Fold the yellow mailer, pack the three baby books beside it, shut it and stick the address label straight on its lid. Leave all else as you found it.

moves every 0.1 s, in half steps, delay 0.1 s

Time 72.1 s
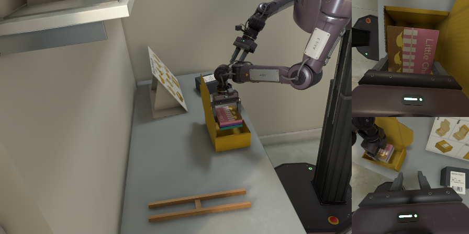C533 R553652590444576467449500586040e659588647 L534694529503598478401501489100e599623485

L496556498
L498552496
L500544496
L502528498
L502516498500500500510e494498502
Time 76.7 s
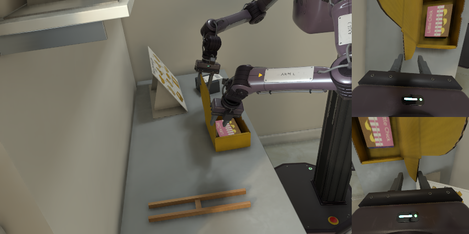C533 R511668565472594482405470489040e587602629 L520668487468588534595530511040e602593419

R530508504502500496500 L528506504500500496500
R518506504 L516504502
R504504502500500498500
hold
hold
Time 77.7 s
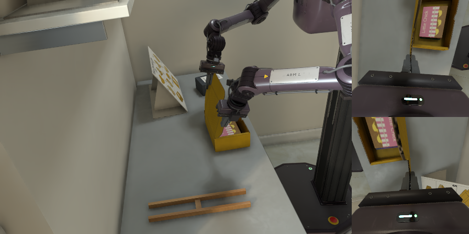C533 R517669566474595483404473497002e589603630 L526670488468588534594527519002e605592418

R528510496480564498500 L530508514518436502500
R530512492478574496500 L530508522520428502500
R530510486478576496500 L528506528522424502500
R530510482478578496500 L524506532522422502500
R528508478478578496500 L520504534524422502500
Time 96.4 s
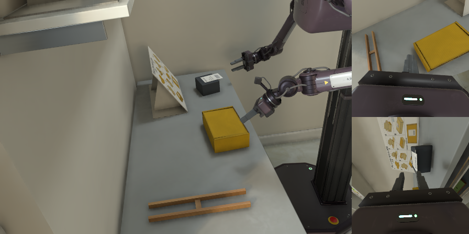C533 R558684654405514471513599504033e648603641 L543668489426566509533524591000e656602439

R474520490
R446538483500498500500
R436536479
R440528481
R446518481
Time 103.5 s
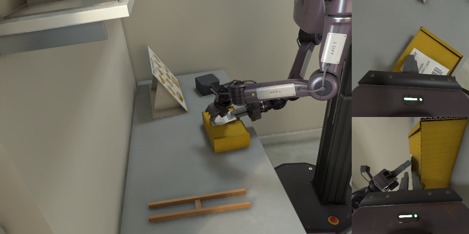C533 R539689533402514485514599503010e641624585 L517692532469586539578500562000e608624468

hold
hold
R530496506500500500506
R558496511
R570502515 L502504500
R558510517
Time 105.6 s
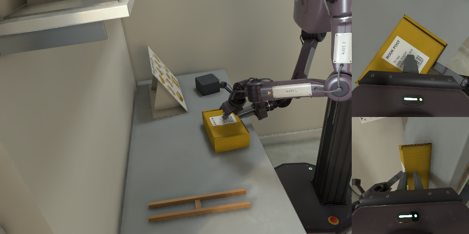C533 R549697543403521486521598503016e646623591 L533693534467586539578501563000e621624462

L542508508
L532508506
hold
hold
hold
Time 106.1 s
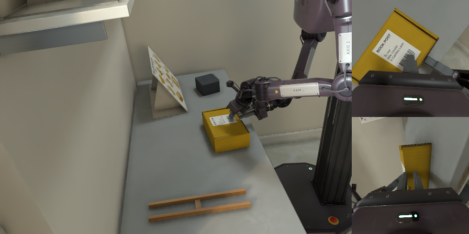C533 R549697543403521486521598503016e646623591 L539693535467586539578501563000e625623460

R534496508500500500534 L508464498
R566488519 L510424490500500496540
R568470537 L510416462500500500540
R549452549 L517438432500500500540
R535446558 L517452414500500500540e540488482
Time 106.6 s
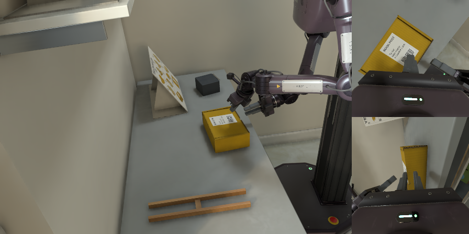C533 R559694547403521486521598503020e655620597 L541681532469587539578500562000e629622458

R529444558 L517460408500500500540
R527442560e527462574 L517462406500500498532
R525446556 L517464414
R516468532 L511478448
R506488510 L506492482
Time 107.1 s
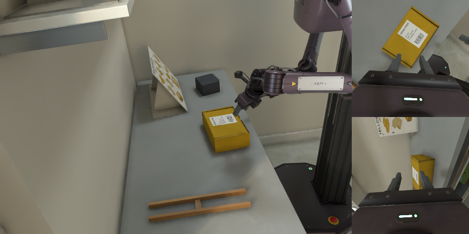C533 R567678563403522485521598503050e664610617 L545669508469587539578500562050e638617451

hold
hold
L500500500
hold
hold
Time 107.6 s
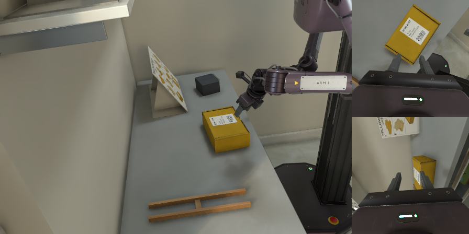C533 R567677564403521486521598503050e665609619 L546669505469587539578499562050e638617450

hold
hold
hold
hold
hold
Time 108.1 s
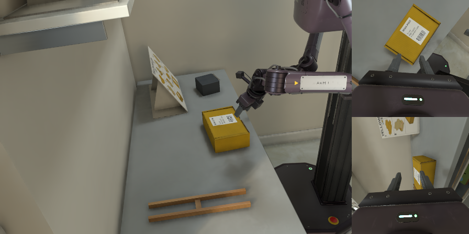C533 R567677564403521486521598503050e665609619 L546669505469587539578499562050e638617450

hold
hold
hold
hold
hold
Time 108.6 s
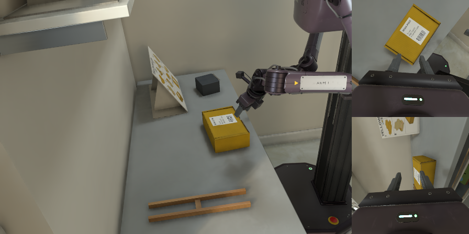C533 R567677564403521486521598503050e665609619 L546669505469587539578499562050e638617450

done
